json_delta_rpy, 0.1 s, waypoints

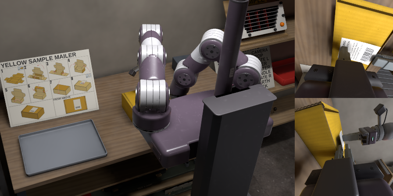R 428 -13 952, 100 1 -10, 10 0 100, 10. L 535 -16 947, 0 0 -100, -100 -1 0, 0. Base. Camera -860 650 2050, 72 -35 -60, -41 -91 3

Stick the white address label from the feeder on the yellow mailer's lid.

{"right": {"position": {"x": -12.5, "y": -26.6, "z": 6.4}, "rotation": {"roll": 0.2, "pitch": 0.1, "yaw": -0.3}, "grip": 0.15}, "left": {"position": {"x": -1.7, "y": 0.4, "z": -2.8}, "rotation": {"roll": 0.3, "pitch": 0.2, "yaw": -0.5}}, "base": {"forward": 0.3, "left": 1.0, "turn_left": 0.0}}
